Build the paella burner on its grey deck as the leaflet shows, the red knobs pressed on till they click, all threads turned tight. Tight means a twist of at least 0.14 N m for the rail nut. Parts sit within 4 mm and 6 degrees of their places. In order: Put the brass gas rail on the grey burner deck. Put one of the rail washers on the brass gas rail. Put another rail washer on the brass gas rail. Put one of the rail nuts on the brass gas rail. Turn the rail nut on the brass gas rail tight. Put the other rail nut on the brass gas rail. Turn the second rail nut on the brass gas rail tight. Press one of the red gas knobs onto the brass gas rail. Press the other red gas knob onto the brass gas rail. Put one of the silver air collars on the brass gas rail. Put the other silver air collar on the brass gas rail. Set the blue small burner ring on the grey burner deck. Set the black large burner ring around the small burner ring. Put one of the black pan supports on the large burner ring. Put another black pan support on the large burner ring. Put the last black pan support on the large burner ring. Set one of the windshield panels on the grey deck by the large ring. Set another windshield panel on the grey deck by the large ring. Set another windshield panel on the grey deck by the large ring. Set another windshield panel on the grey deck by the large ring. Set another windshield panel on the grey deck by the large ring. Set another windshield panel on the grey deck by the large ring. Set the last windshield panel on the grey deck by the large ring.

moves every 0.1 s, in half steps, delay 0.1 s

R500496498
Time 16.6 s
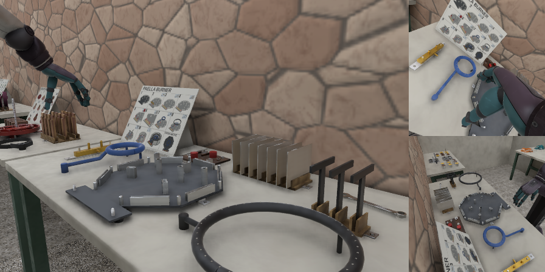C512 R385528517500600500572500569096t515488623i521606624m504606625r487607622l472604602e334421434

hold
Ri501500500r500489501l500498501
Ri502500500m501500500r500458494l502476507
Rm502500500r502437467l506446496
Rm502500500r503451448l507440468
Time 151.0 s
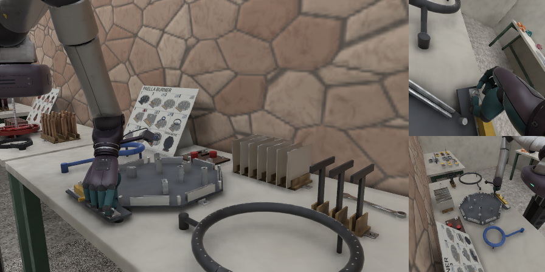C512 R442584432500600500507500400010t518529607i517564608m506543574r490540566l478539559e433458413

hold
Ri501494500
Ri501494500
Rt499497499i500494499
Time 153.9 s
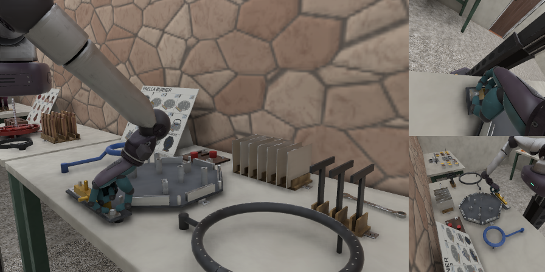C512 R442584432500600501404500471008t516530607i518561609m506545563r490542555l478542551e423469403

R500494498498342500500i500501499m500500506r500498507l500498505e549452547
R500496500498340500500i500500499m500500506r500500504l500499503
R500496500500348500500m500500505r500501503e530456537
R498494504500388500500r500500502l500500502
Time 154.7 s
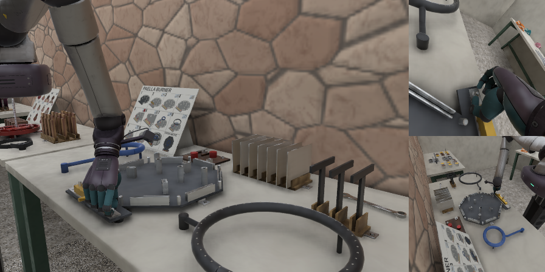C512 R442584432500600500506500400009t517530606i518564608m506544574r490540565l478540558e433458413

hold
hold
R498496500t500505500i501495500l500499501
hold
Ri501495500
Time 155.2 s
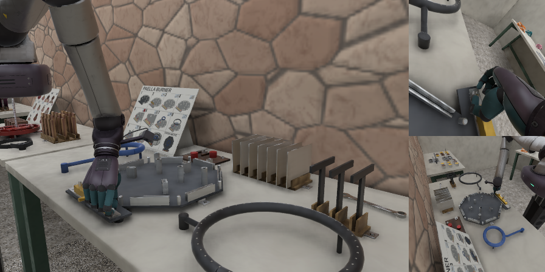C512 R442584432500600500507500400006t518532607i518562608m506544574r490540566l479539559e433458414

Rt499498500i500495500
Ri500495500
Ri500499500
Rt501503498i501497498m500500499r500501499l500501499
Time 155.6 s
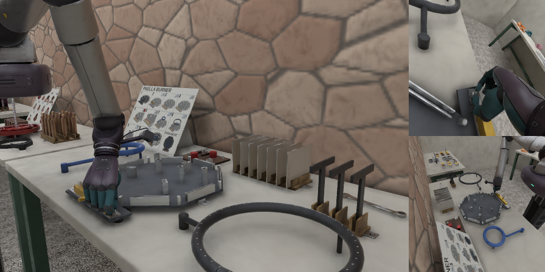C512 R442584432500600500507500400004t517531607i518557608m506544574r490540566l479539560e433458414

Rm500500498r500501498l500501498
Rt500505498i501496497m500500498
Ri501494497m500500497r500500498l500500498
R498498500500508500500t500505498m500500497r500500497l500500498
R498498500500548500500i501493496m500500497l501501498e493518491
R498498500500596500500t500506497i501492496m500500497r500500497l501501498
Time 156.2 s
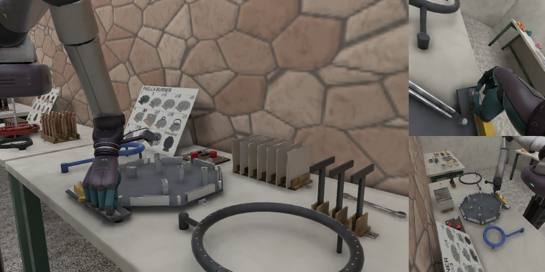C512 R442584432500600500504500400003t518533606i519558608m506544570r490541562l478540556e433458414

R496498502500634500500t501507497m500500497l500501498e472544467
R498498502500652500500t501508496i501492496m500500497r499501498l500500498
R498498504500660500500t502508495r499501498l500500498e453556453
R499498506502662502500t504509495i502491495
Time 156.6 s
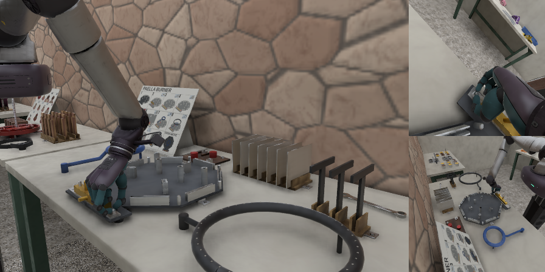C512 R442584432500600500441500420003t515533607i518557608m507544566r490541559l479541554e430463410

R497500506502664502500t505510494i502490494
R497500508502656500500t505511493i502489494
R497498510502614500500t503512493i502488494m500500501
R499496512502568500500t502513493
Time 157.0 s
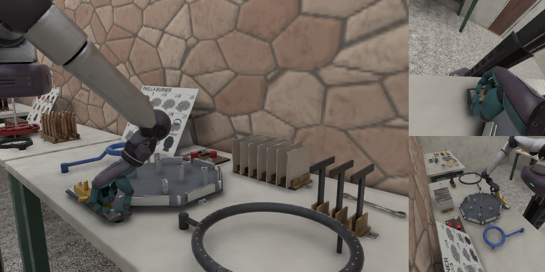C512 R442584431500600500400500492002t517533607i519556607m506544565r490541558l478541553e421470401

Rt502513493i502488494
Rt503514492i501488493m500500499
Rt501513493i502490494
R497498510500500500500t500513493i502492496r500501499
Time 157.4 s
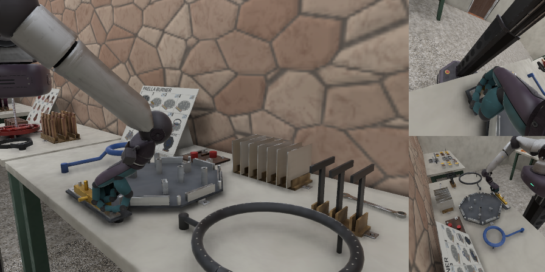C512 R442584432500600500401500512000t520537605i520549604m507544566r490541558l478541553e416472398

hold
Rt499509495i501498498m500500502r500500501l500500501
Rt499499500i499508501m500500505r500499504l501498503
Rt498492502i498514503m500500506l501498506
Ri497515503m500500506
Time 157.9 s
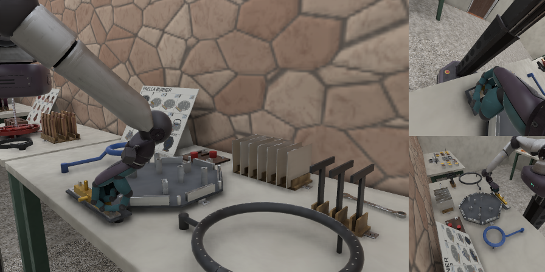C512 R442583432500600500401500512000t519539605i521551604m507544568r490541560l478540554e416472398

Rt499493502i497514504m500500504r500500502l500500503
Rt499495501i499505501r500500502
Rt500498500i499500500r500500502
Ri500498500r500500502
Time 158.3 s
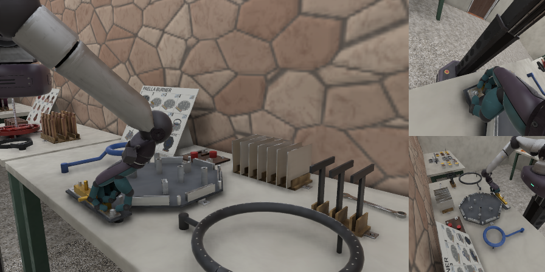C512 R442584433500600500401500512010t517530607i517566608m507544574r490541563l479539559e417472399

Rr500500503
hold
Rr500500503
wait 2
R494498501500450500500
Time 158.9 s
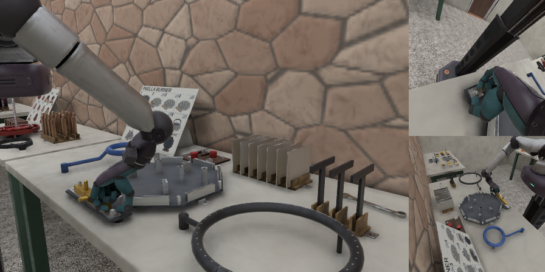C512 R443584433500600500401500512010t518529607i517564608m507544574r490540566l479539559e417472399

R494498499500400500500
R492498497500360500500r499501501
R487498495498342500500e559464548
R488498499500336498500e551456545
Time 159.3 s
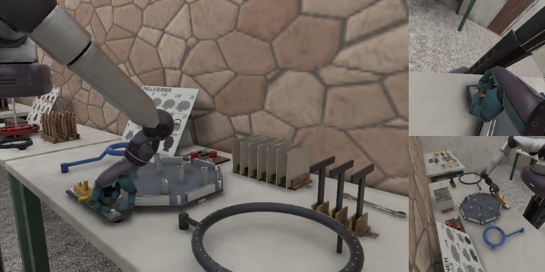C512 R443584432499600500403499475010t518529607i517564608m507544574r490538565l479539559e423469403

R498496498500334498500r500501500e547454545
R502496500500334500500r500500499
R500496502500342500500e532454539
R498494504500384500500
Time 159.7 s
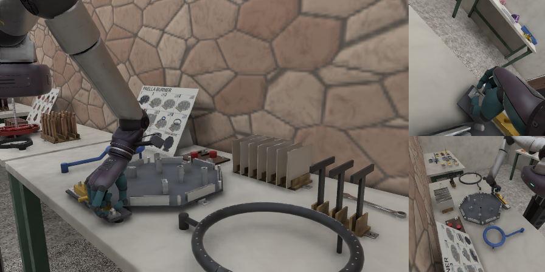C512 R442584432500600500458500409010t518529607i517564608m507544574r490540567l479539559e431462410

R496494504500432500500
hold
hold
hold
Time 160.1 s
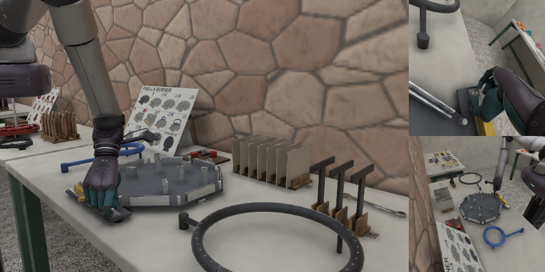C512 R442584432500600500507500400010t518529607i517564608m507544574r490540566l479539559e433458413

Rt499501500
Rt500505500i501495500
hold
Ri501495500
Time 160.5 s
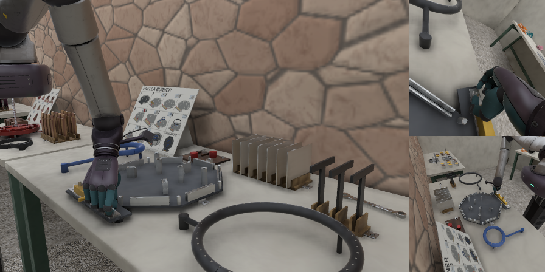C512 R442584432500600500508500400006t518532607i518562608m507544574r490540566l479539559e433458413

R498498500t499500500i500495500
Rt499497500i500495500
Rt499499499i500499499
Rt500507496i501494495m500500499r500500498l500500499
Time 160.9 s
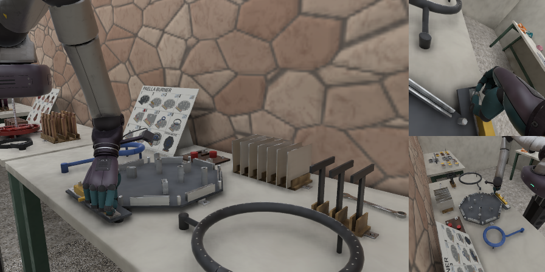C512 R442584432500600500508500400004t518531607i518557609m507544574r490540566l479539559e433458414

Rt501514493i503488492m500500497r500500497l501500497
Rt501514493i503487492r500500497
Rt501515492i503485491m500500497r500500497l501501497
R498498500500502500500t501511494i503488493m500500497r500500497
R498498500500514500500t501509495i502490494m500500497r500500497l500500498
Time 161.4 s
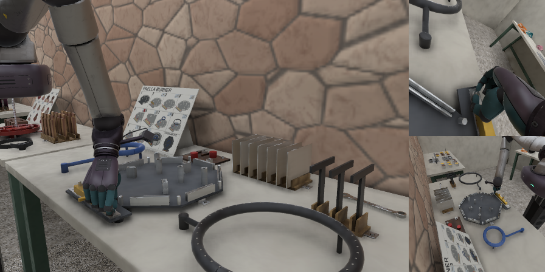C512 R442584432500600500508500400003t518533606i518558608m507544571r490540563l479539556e433458414

R498498500500528500500t500511494i500488493m500500497r500500497l500500498
R496498500500540500500t501513493i498487492m500500497l500501498
R494498501500546500500t503514492i499485491m500500497r500501497l500501498e493518491
R494498501500548500500t504515491i499485490m500500497l500501498
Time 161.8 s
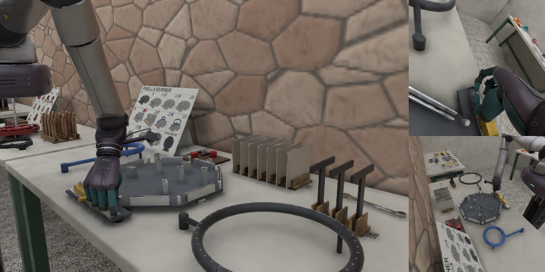C512 R442584432500600500497500400002t516534606i523556608m507544567r490540559l479540553e433458413

R490498501500548500500t506517489i501483488r500501498
R488498503500548500500m500501498r500501499l500501499
R486496505500548502500
R486496505500550502500r500501499e486518483
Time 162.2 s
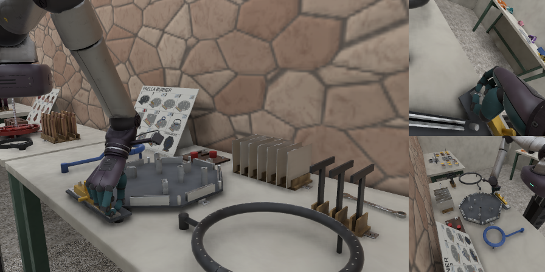C512 R444584432500600500472500404001t518534606i519556608m507544563r490541557l478541551e432461412

R486496505500550502500
R486496505500550500500
R484496506500546500500
R485496508500534500500
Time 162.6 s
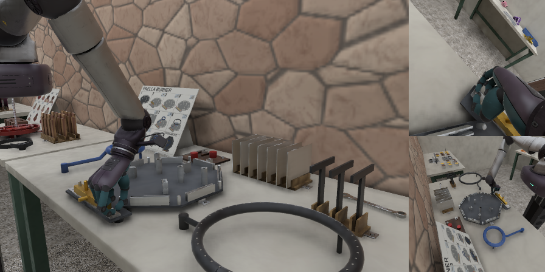C512 R444584432500600500448500415001t516534607i519555608m507545563r490542556l478542551e430463410

hold
R485496508t505517489r499501500
Rt500517490i502490495
Rt500517491
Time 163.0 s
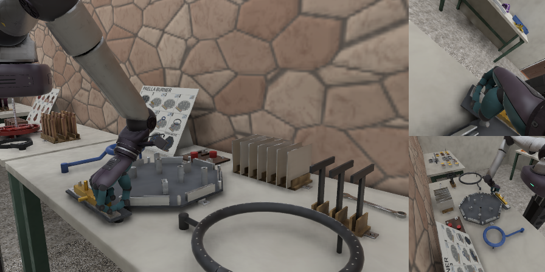C512 R443584432500600500436500423000t520537605i520548603m507545563r490542556l478542551e429464409

hold
Rt500518490i502489494
Rt500512494i501495497m500500502r500500502l500499501
Rt499502499i499507501m500499507r501497504l500499503
Rt498493501i498516503r500498508l501497506
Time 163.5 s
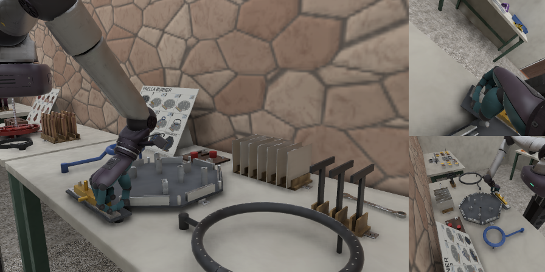C512 R443583432500600500436500424000t519537606i520547605m507545563r489543557l478541551e429464408

Rt498491502i498517504m499499508r500499507l501498507
Rt497491502i497516504r500500504
Rt499496500i499505501m500500504r500500502
Rt500500499i500499500
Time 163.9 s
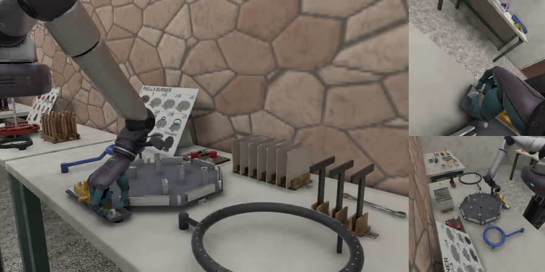C512 R442584432500600500436500424010t518529608i518565608m506543573r490540565l479539559e429464408

Rt500502499r500500501
hold
hold
R498498500500454500500
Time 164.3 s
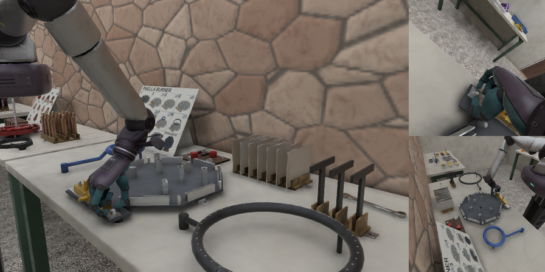C512 R442584432500600500436500423010t517529607i518564608m506543574r490540566l479539559e429465408

R498498498500416500500e518478520
R496498500500416500500
R496496502500446500500
hold
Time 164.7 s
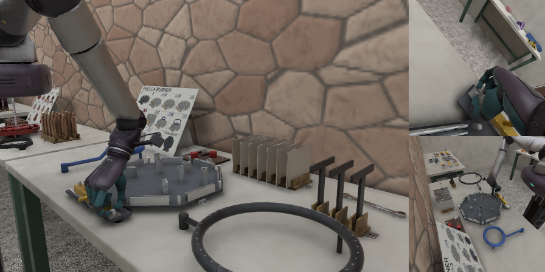C512 R442584432500600500462500407009t517530607i518564608m506543574r490540566l479539559e431462411

R498496500
hold
hold
Rt500503500i500495500
